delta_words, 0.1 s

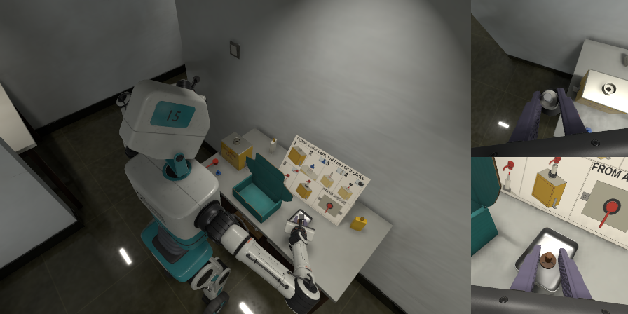R 329 1213 612, 28 66 70, 93 0 -37, 32. L -183 895 1086, 17 87 47, 94 0 -34, 29. Base. Camera 1252, 0 76 65, 100 0 0

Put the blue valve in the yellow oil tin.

R left 2 up 11 near 4 L right 0 tipaway 0 close 29 B500500500
